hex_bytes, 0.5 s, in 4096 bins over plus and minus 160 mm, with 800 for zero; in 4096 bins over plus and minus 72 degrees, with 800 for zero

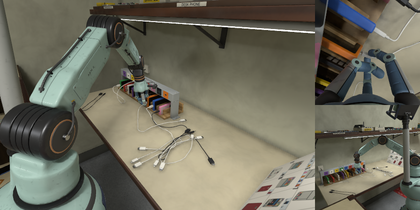R -76 487 959, 14 99 4, -78 14 -61, 18, tips 0 29 103, 10 5 147, -10 5 147. Base. Camera 536, 0 46 89, 100 -1 0

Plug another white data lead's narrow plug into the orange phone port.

80680D7B2800800800FB7800800800800800800800800800800800800
